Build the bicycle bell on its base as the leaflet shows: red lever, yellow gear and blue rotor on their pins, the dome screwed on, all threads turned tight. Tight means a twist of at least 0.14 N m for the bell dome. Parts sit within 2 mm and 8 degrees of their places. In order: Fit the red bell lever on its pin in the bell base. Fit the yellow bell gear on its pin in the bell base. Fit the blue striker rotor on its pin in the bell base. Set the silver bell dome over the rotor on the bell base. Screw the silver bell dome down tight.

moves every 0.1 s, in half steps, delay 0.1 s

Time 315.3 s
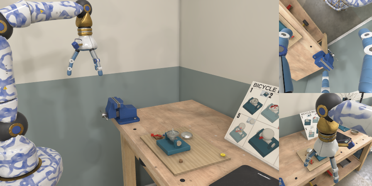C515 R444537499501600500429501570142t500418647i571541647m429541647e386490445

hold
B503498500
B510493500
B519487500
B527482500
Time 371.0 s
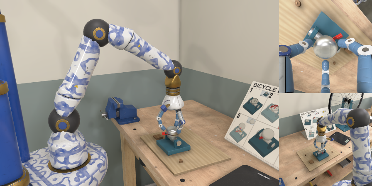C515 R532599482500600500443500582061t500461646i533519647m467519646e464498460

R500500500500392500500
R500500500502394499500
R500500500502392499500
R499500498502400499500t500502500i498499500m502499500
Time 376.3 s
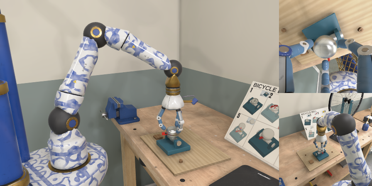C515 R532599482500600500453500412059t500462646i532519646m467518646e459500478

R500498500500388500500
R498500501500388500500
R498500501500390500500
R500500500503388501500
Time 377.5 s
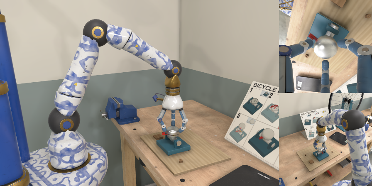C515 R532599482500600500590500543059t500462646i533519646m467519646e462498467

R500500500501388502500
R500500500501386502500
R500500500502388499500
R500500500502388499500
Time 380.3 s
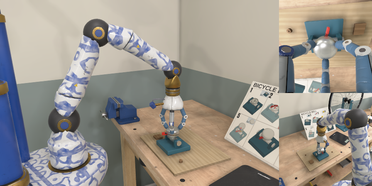C515 R532599482500600500541500591049t500467646i528517646m472517646e463498464

R500502500498614501500
R499502498500614500500
R499502498500614500500
R499502498500612500500
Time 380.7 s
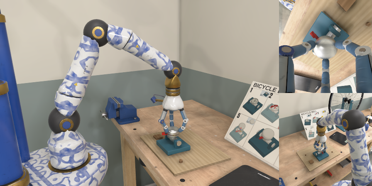C515 R532599482501600500592500540049t500467646i528516646m472517646e462498466

R500502500501612502500t500504499i494496498m505494498
R500502500501614502500
R500502500498614501500
R498502501498614501500
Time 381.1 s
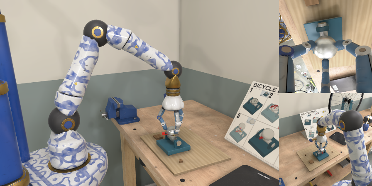C515 R532599482500600500591500460049t500467646i528516646m472516646e462499469

R498502501500614500500
R499502498500614500500
R500502500500614500500
R500502500500616500500
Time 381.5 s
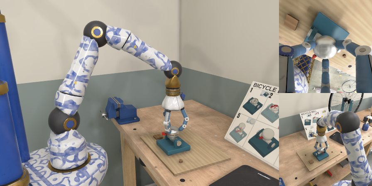C515 R532599482500600500522500402049t500467646i528516646m472516646e460500474

R500502500500614500500
R500502500500614500500e495508532
R500502500500614500500
R501502502498612501500
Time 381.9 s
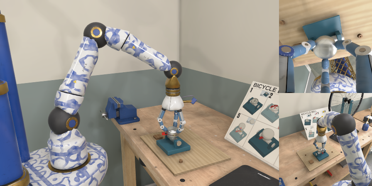C515 R532599482500600500451500413049t500467646i528516646m472516646e460500478

R500502500498616501500
R500502500500606500500
R500502500500566500500
R502502499500526500500
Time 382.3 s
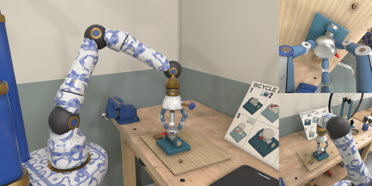C515 R532599482500600501404500472049t500467646i528516646m472515646e458502484

hold
hold
R502498499t500504499i496498499m504496499
R502496499t500501500i499499500m501499500
R500494500t500499500i501500500m499500500
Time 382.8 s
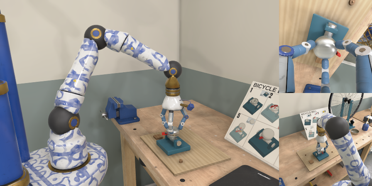C515 R532599482500600501403500477049t500467646i527516646m472516646e458503485

R500496500500492500500t500498500i502501500m499501500
R500498500500454500500t500497500i503502500m498502500
R500500500500412500500t500496500i504503500m496503500
R500500500500392500500
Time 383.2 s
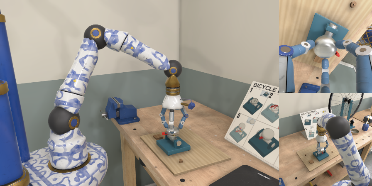C515 R532599482500600500407500464052t500465646i529517646m471516646e458502484

R500498500500388500500i503501500
R500498500500388500500
R500500500502386499500
R500500500502386499500
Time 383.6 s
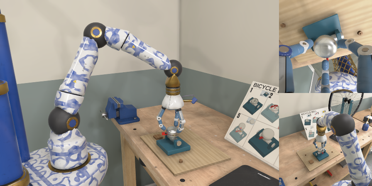C515 R532598482500600500463500407059t500462646i532519646m467518646e459500478

R500500500500386500500
R500500500500388500500
R500500500500388500500
R500500500500388500500
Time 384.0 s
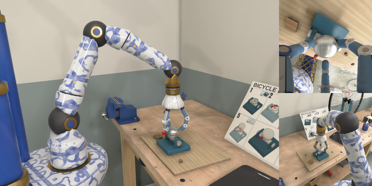C515 R532599482500600500553500415059t500462646i533519646m467518646e460499473

R500500500500386500500
R500500500501386502500
R500500500501386502500
R500500500502388499500
